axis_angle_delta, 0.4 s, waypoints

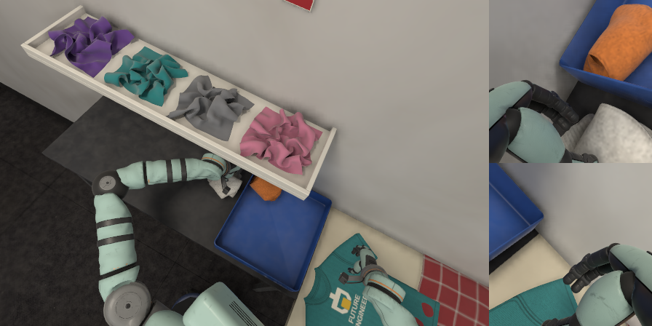R 531 -283 958, 0 0 -100, 100 -1 0, 43, tips 12 11 105, 17 67 105, 3 67 105. L 638 196 857, -3 1 -100, -94 34 3, 39, tips 13 -14 105, 18 -65 105, 4 -65 105. Base. Camera 246 61 1776, 45 12 -89, 46 -88 12

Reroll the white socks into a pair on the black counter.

right position: 0.0 0.0 0.0; rotation: -1.00 -0.02 0.00 0.1; gripper: 4.3; thumb: 0.0 0.0 0.0; index: 0.0 0.0 0.0; middle: 0.0 -0.1 0.0
left position: -2.7 1.3 0.0; rotation: -0.32 -0.95 0.01 3.5; gripper: 3.1; thumb: 0.0 -0.2 0.0; index: 0.1 0.1 0.0; middle: -0.1 0.1 0.0
base: 0.0 0.0 0.0
